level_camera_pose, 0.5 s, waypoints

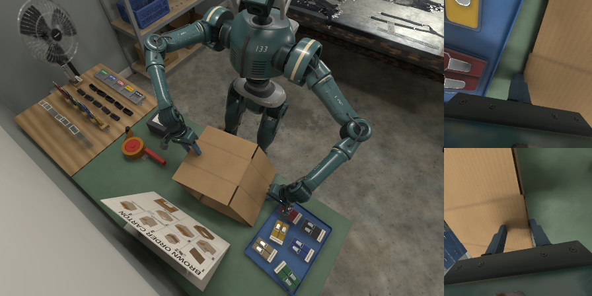R -148 817 488, 32 93 -16, -83 36 42, 48. L 177 955 322, -40 89 20, -80 -45 40, 0. Base. Camera 1830, -3 85 52, 100 3 0
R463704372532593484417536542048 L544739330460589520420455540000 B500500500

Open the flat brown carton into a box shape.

R467697369531594484416535542026 L534738334437571531436430532000
